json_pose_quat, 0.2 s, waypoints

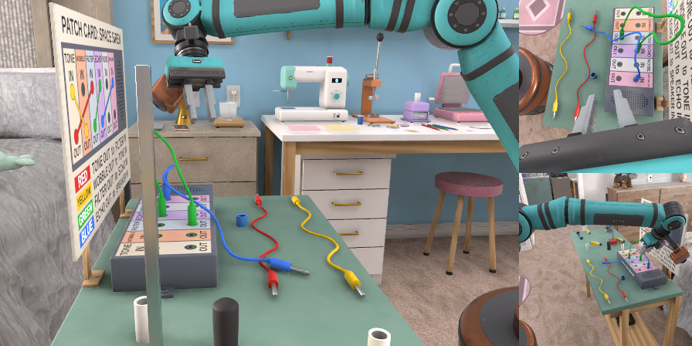R 893 53 199, -24 50 -84, 89 45 1, 27. Camera 726 934 300, 6 -97 -24, -100 -6 1
{"arm": {"position": [0.893, 0.053, 0.199], "rotation": [0.241, -0.502, -0.816, -0.157], "gripper": 0.027}}

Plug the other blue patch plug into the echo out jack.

{"arm": {"position": [0.833, 0.058, 0.237], "rotation": [0.199, -0.308, -0.928, -0.068]}}
